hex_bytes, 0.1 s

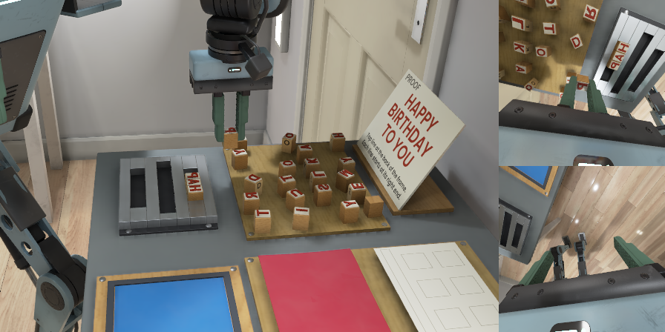R -301 298 564, 0 100 0, -59 0 -81, 110. L -14 418 814, 0 100 0, -97 0 -23, 20. Base. Camera 493, 2 51 86, 100 -4 0

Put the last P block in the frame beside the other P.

8008008008008008000008248CD8147F7814830FFB800800800
